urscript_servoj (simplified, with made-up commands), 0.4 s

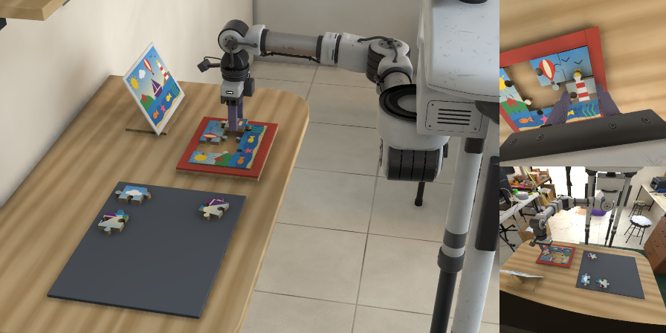R joints 87 91 -88 83 -89 92 -1, 649 -419 45, 1 0 -100, -6 -100 0, 48. Torso joints 616. Base. Camera 312 1278 1030, 15 -83 -54, -99 -17 -2
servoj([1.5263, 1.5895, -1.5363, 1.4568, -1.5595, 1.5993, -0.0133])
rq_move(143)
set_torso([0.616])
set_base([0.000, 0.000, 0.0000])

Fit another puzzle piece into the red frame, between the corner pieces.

servoj([1.5260, 1.5801, -1.5453, 1.4564, -1.5680, 1.5897, -0.0135])
rq_move(166)
